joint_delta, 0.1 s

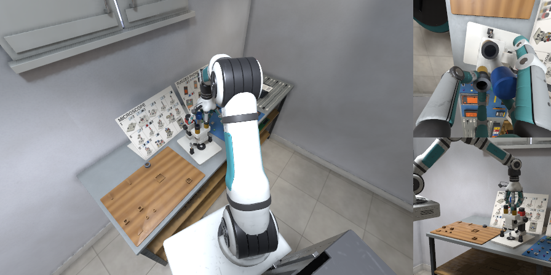R joints 18 35 88 1 57 11, 629 -186 255, 1 1 -100, 87 -50 0, 29, tips 0 -21 146, 89 -29 145, 13 18 146, -14 19 146, -90 -29 145. Torso joints 721. Base. Camera 12 148 904, 58 -31 -75, -48 -88 0

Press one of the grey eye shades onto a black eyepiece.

R500501501500498500485t500528481i500500500m485477483r514477484l500500500 B500500500
